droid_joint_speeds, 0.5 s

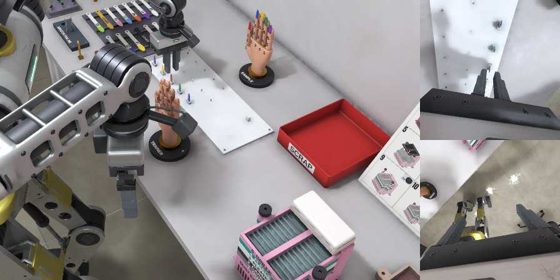R joints -6 122 36 121 -48 94 -135, 296 -274 1157, 0 0 -100, 0 -100 0, 110. L joints 101 74 -119 106 -92 71 -31, 391 373 870, 0 0 -100, -89 -45 0, 16. Torso joints 409. Base. Camera 334 -767 1758, 11 68 -72, 99 -10 6

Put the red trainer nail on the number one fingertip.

[0.00, 0.00, 0.00, 0.00, 0.00, 0.00, 0.00, 0.00, -0.03, 0.00, -0.01, -0.02, -0.01, -0.03, -0.02, 0.85, 0.000, 0.000, 0.000, 0.000]
